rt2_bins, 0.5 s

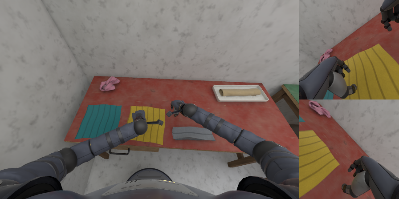R 531 -161 899, 4 1 -100, 97 23 4, 24, tips 15 20 124, 15 74 125, 6 44 74, -10 40 66, -21 39 59. L 461 47 898, 6 2 -100, -99 -12 -7, 24, tips 15 -20 124, 15 -74 125, 7 -43 74, -10 -40 66, -21 -39 60. Base. Head 0 54. Camera 123 0 1607, 58 0 -81, 0 -100 0

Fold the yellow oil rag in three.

0 124 158 111 127 131 88 191 128 128 128 128 128 128 128 128 128 128 128 128 128 128 128 169 174 111 127 134 101 192 128 128 128 128 128 128 128 128 128 128 128 128 128 128 128 128 128 128 128 128
